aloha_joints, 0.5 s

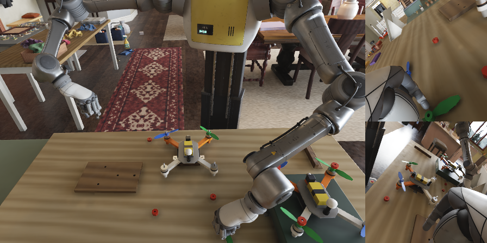R joints 47 82 -78 86 -44 60 72, 493 -399 1038, 0 1 -100, -13 99 1, 14, tips 15 29 134, 16 73 136, 7 47 80, -10 44 71. L joints 43 43 -71 79 73 -29 -19, 649 197 836, 0 0 -100, -55 84 0, 16, tips 15 -28 134, 16 -73 136, 7 -47 80, -11 -43 71. Torso joints 917. Base. Camera 1029 220 1532, -74 -31 -59, -37 93 -3
[0.746, 0.745, -1.241, 1.382, 1.277, -0.508, -0.323, 0.15, 0.015, -0.028, 0.134, 0.016, -0.073, 0.136, 0.007, -0.047, 0.080, -0.011, -0.043, 0.071, 0.824, 1.428, -1.370, 1.503, -0.771, 1.043, 1.259, 0.14, 0.015, 0.029, 0.134, 0.016, 0.073, 0.136, 0.007, 0.047, 0.080, -0.010, 0.044, 0.071, 0.917, 0.000, 0.000, 0.000]

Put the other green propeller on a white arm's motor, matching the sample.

[0.747, 0.743, -1.242, 1.377, 1.279, -0.508, -0.326, 0.08, 0.016, -0.033, 0.134, 0.016, -0.067, 0.136, 0.007, -0.047, 0.079, -0.011, -0.044, 0.071, 0.824, 1.427, -1.370, 1.502, -0.770, 1.044, 1.258, 0.14, 0.015, 0.029, 0.134, 0.016, 0.073, 0.136, 0.007, 0.047, 0.080, -0.010, 0.044, 0.072, 0.917, 0.000, 0.000, 0.000]
